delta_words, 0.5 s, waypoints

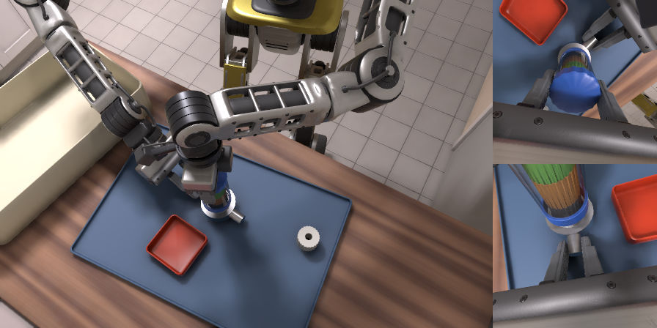R -136 745 305, 61 66 -44, -59 0 -81, 20. L -91 636 273, 0 100 0, 8 0 100, 59. Base. Camera 1590, -4 90 43, 100 4 0

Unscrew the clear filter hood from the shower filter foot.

R up 2 tipaway 0 open 17 L up 61 cw 2 close 9 B500500500
